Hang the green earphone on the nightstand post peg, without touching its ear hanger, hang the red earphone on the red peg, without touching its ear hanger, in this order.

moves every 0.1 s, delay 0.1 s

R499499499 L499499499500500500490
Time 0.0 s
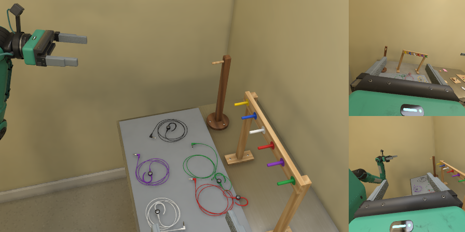C546 R509621312472510595596512527110e478682213 L441628431600509501502488401110e347707432

L505506496498500501500
L514517492494500504492
L524527488490500507500
L530533485486499510493
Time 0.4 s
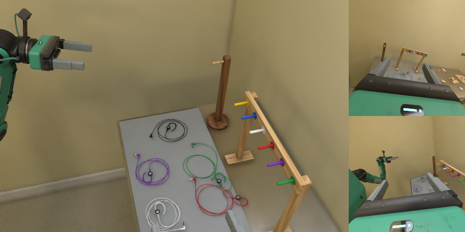C546 R509621312472510595596512527110e478682213 L446633429599513500503482402092e347708432

L533537484483498512500
L534538484481497514493
L533538484479496515500
L531536485479495516492
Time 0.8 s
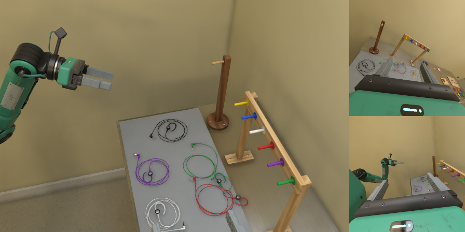C546 R509621312472511595596512527110e478682213 L461649423595531498512458410078e353707433

L530534485479494516500
L529532486480493516493
L527531487481493516500
L527531487481492517493
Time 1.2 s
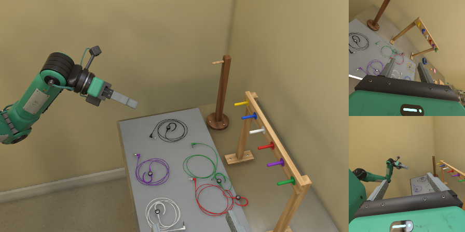C546 R509621312472511595596512527110e478682213 L475665418586551494533437429063e367707434

L527530487482491517500
L526529488483490517492
L526529488484488517500
L526529488484488517493
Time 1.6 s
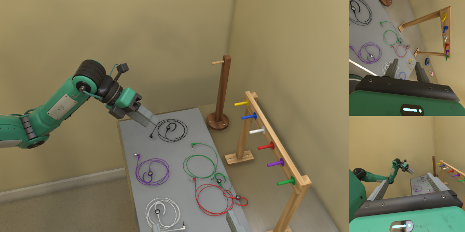C546 R509621312472510595596512527110e478682213 L488679413571569488558432455048e383708430

L526529489485488517500
L527530489486487518493e532493491
L528531489487486518500e531489495
L528531490488485518492e530487496
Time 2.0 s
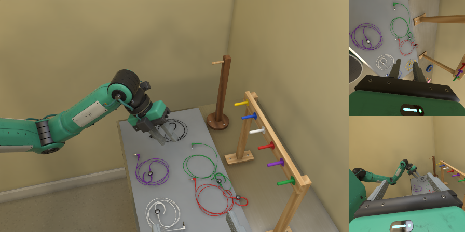C546 R509621311472510595596512527110e478681213 L500692408553583483581444484034e398707424

L529532489489485518500e533489489
L531533489490485518493e534486489
L532534489491485518500e535484488
L533535491492485517493
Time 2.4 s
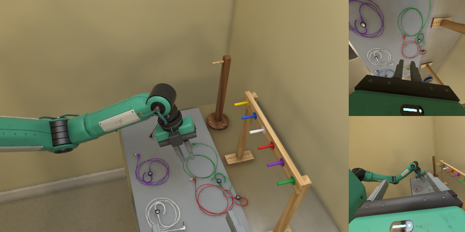C546 R509621311472510595596512527110e478682213 L514707404533592478594469512019e412702421

L533535492493486515500
L534534492495487514500
L533531493497490511500
L531528494498492508500
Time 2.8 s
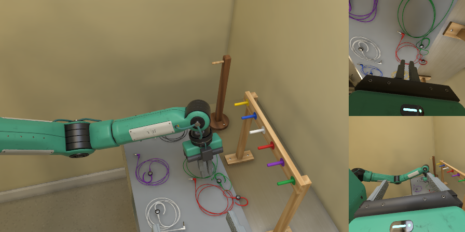C546 R509621311472510595596512527110e478682213 L530723400516595473594494533012e428695412

L526523497499495505500
L521517499
L513510500
L505503501
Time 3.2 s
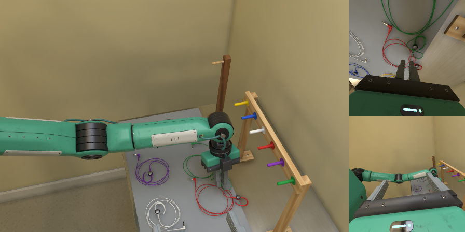C546 R509621311472510595596512527110e478682213 L541733399510595472592502539012e441684403

L500500501
hold
hold
hold
hold
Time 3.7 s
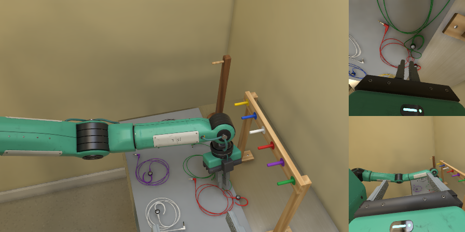C546 R509621311472510595596512527110e478682213 L542733399511595472592500539012e443683402

L497498500
hold
L497498501
hold
L498499500
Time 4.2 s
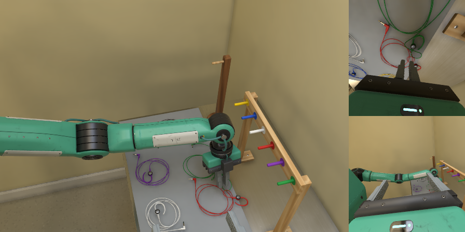C546 R509621311472510595596512527110e478682213 L542733399511595472592500539012e442683402

hold
L499501501
L499502503501500500500
L499503504501499500500
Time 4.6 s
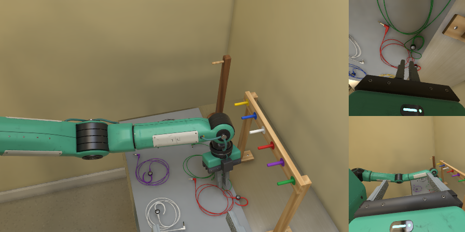C546 R509621311472510595596512527110e478682213 L542734400511596473592500539012e442683402

L500503503501499500500
L500503503
L499503503501500500500
L499503503
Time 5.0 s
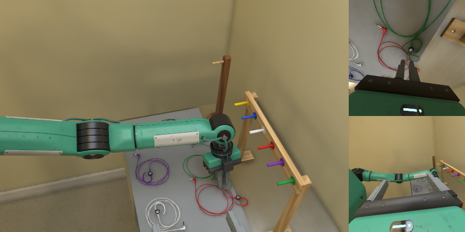C546 R509621311472510595596512527110e478682213 L542736401511596474592500540012e443682402

L499503502501499500500
L499503502
L499503502
L499503502501500500500
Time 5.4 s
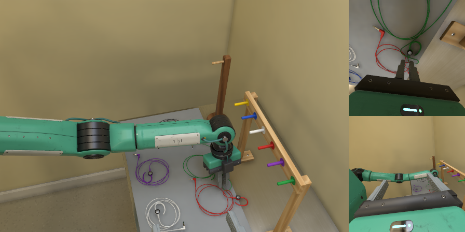C546 R509621311472510595596512527110e478682213 L543737403511596475592500540012e444682401

L499504501
L499504501
L498503501
L497504500
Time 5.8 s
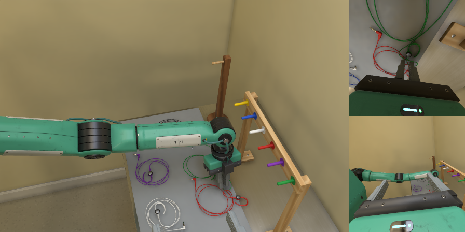C546 R509621311472510595596512527110e478682213 L543740403511596476591500540012e444681400

L498504500
L498504500
L498503500
L497504500
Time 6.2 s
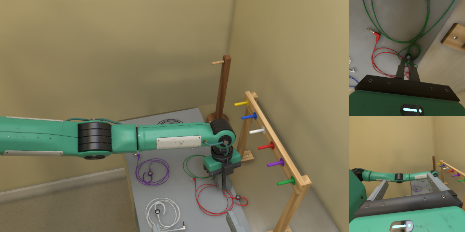C546 R509621311472510595596512527110e478682213 L543742403511596476592500540012e445681400

L498504500
L498498500
hold
L498500500
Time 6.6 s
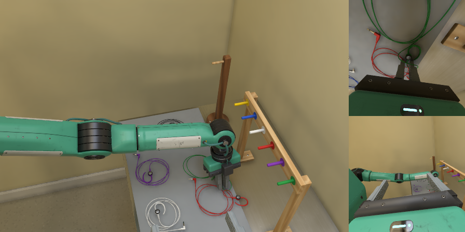C546 R509621311472510595596512527110e478682213 L543742403511596476592500540012e445680400

hold
hold
hold
L498499500500500500488
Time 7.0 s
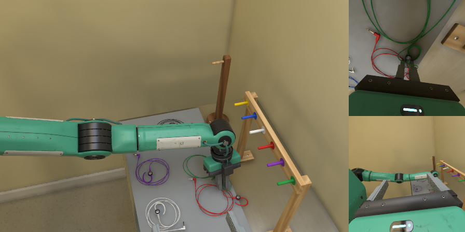C546 R509621311472510595596512527110e478682213 L543742403511596476592500540012e445681400

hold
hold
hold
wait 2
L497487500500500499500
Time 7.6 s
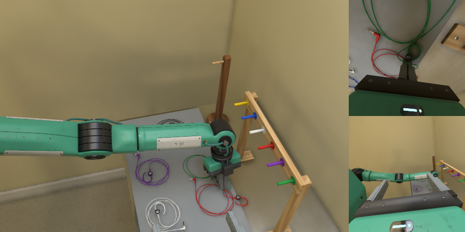C546 R509621311472510595596512527110e478682213 L543742403511597476592500540002e445680400

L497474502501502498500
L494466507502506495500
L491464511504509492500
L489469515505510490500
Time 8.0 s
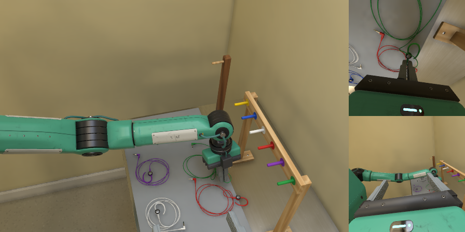C546 R509621311472510595596512527110e478682213 L542731405515596478593493535003e441683404

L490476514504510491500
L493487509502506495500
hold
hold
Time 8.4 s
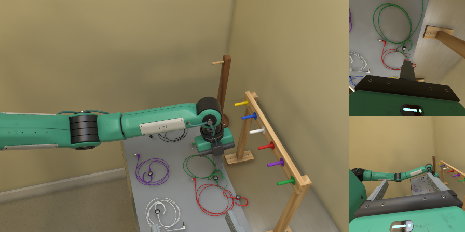C546 R509621312472510595596512527110e478682213 L538723410523596482595482524000e434687413

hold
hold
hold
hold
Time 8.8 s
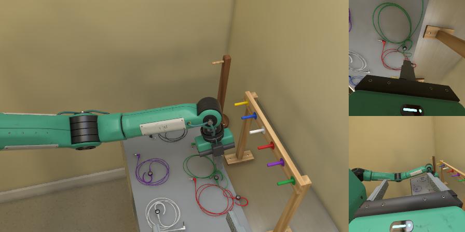C546 R509621311472510595596512527110e478682213 L539723410522596481596482524000e434687413

L500506494499500503512
L501514489497500507500
L502518488496499509500
L501518491496499509500
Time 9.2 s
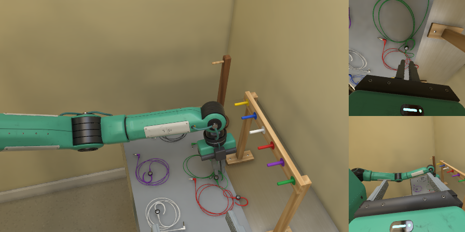C546 R509621311472510595596512527110e478682213 L539727407516596478596490524012e437685410

L499517494497500507500
L498514498499500504500
L498507500
hold
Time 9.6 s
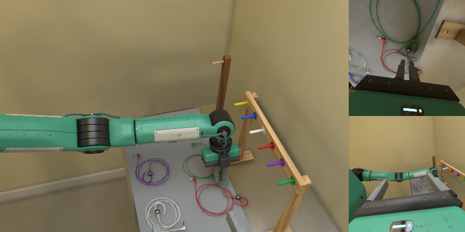C546 R509621311472510595596512527110e478682213 L540735405507597475597500525012e443680404

L498499499
hold
hold
hold
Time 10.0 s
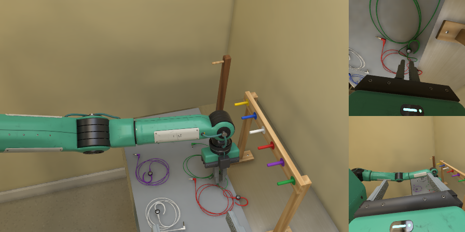C546 R509621311472510595596512527110e478682213 L540735405507597475597499525012e443680404

L498500500
L498502501
L498504501
L498504501
L498503501499499500500
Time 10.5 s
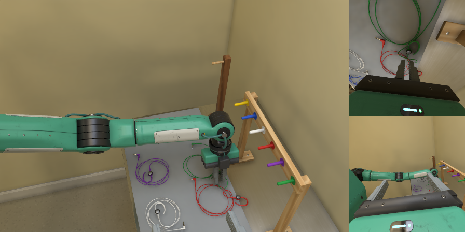C546 R509621311472510595596512527110e478682213 L540736405507597475597499525012e443680404

L497504501
L497504501
L498504501
L498503500
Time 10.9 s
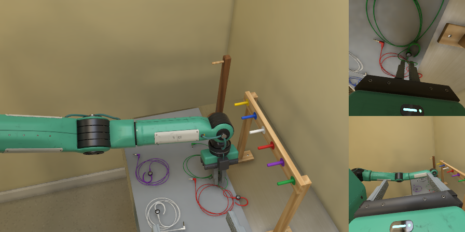C546 R509621311472510595596512527110e478682213 L540739405507596474597500526012e443680404

L498503499
L498504500
L498504500
L498504500
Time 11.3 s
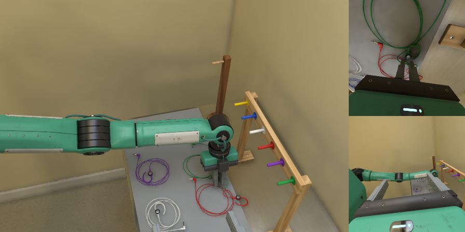C546 R509621311472510595596512527110e478682213 L540741405507596474597500526012e444680403

L498504500
L498504500
L498498500
L498498500
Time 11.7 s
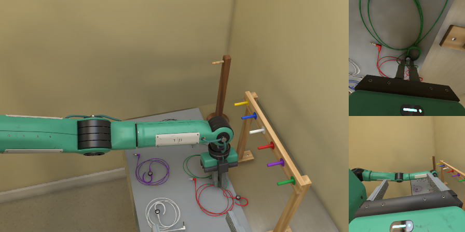C546 R509621311472510595596512527110e478682213 L540742406507596474597500526012e444680402

hold
hold
hold
hold
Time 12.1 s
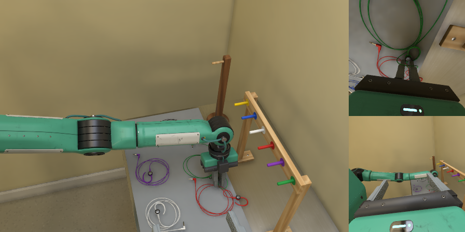C546 R509621311472510595596512527110e478682213 L540742406507596474597500526012e444680402

L497499500500500500488
hold
hold
hold
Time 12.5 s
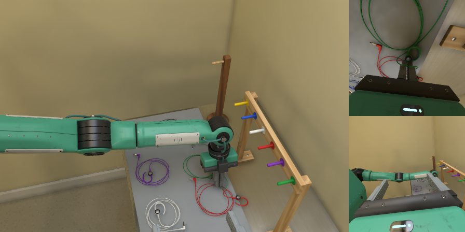C546 R509621311472510595596512527110e478682213 L540742406507596474597500526004e444680403

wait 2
L498491500
L498482500
L496475503501503497500
L495471505502506494500
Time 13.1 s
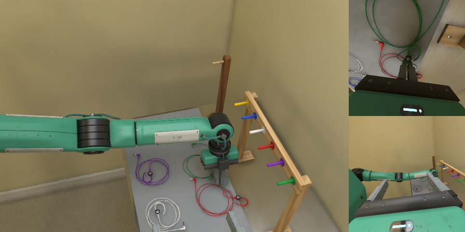C546 R509621311472510595596512527110e478682213 L540737406507596475597499526004e443680404

L493473508503507493500
L493477509503507494500
L495487506501504496500
hold
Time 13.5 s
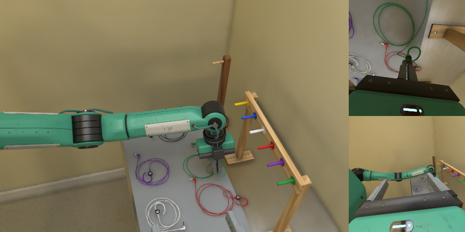C546 R509621311472510595596512527110e478682213 L537727409514597478598489516004e437684411

hold
hold
L494487508503506495500
L489475518506512489500
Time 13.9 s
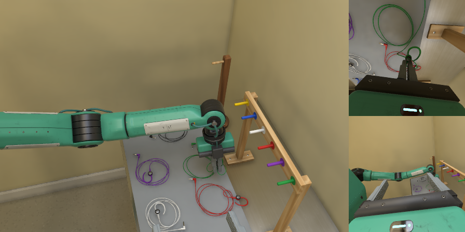C546 R509621311472510595596512527110e478682213 L537726409515596478598488514004e436684412

L485470526508515485500
L484471528509517484500e473507526
L484473528510518484500
L486476527512518485500
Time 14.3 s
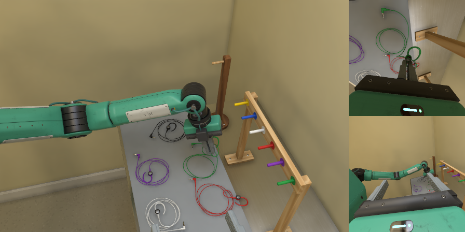C546 R509621312472510595596512527110e478682213 L531714421532593485593466488004e425687424

L486478527513517485500
L486479526514517485500
L486479527515516485500
L486479528515516486500
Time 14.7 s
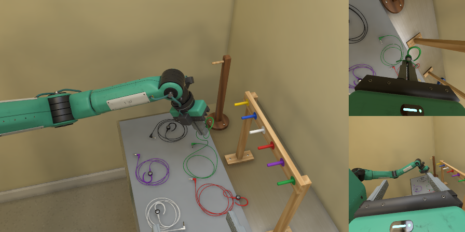C546 R509621311472510595596512527110e478682213 L525704432550586494576453456004e411688435

L486480529516515486500
L487480530517515486500
L487479532518514487500
L487478534519513487500
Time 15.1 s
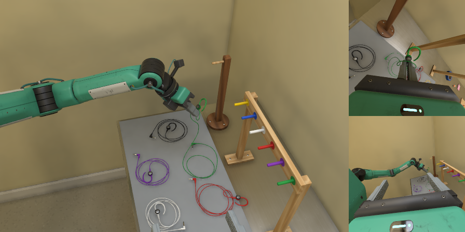C546 R509621312472510595596512527110e478682213 L519696445566575501553454428004e396685445

L488477536519512488500
L491476538519511488500
L497476536517509490500
L504478532514507493500
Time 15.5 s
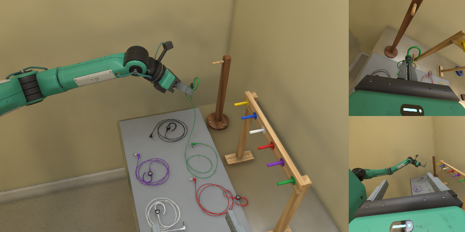C546 R509621312472510595596512527110e478682213 L515686462579560508531471410004e383680452

L512484522508504496500
L516491512503502498500
L511496503501500499500
hold
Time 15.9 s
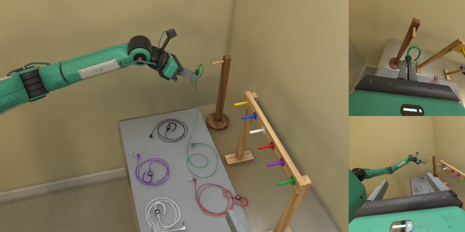C546 R509621312472511595596512527110e478682213 L520680471583555509525479405004e385677453

L498498499
hold
hold
hold
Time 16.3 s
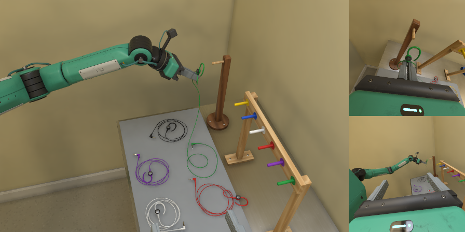C546 R509621312472510595596512527110e478682213 L520680471583555510525479406004e386677453

L504496502
L508494505
L510494505
L511495504
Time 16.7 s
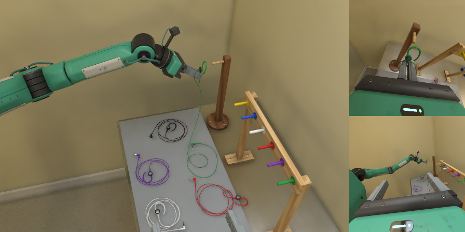C546 R509621312472510595596512527110e478682213 L523679473583555510525479406004e389676453

L512496504
L512497503
L512498502
L512498502
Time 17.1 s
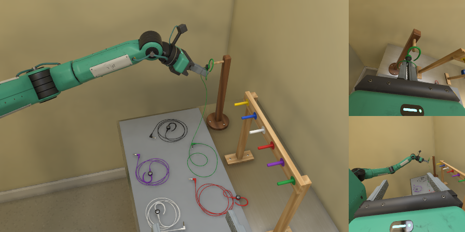C546 R509621312472510595596512527110e478682213 L529678475583555510525479406004e395676451

L510501501
L508501501
L505502500
L503502500
